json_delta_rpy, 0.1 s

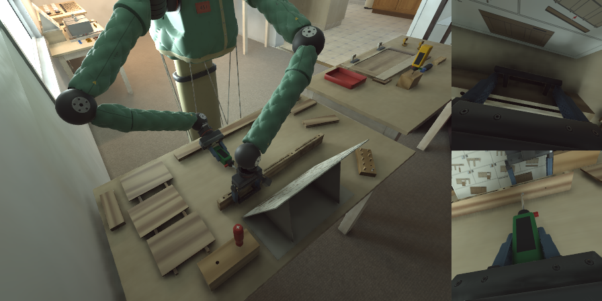R 518 -241 44, 90 2 -44, 3 -100 0, 42. L 736 -276 35, -3 0 -100, 3 -100 0, 104. Base. Camera 1155 -610 782, -62 38 -69, 57 82 -7

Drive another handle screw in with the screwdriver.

{"right": {"grip": 0.29}, "left": {"position": {"x": -0.4, "y": 0.0, "z": 3.5}}}
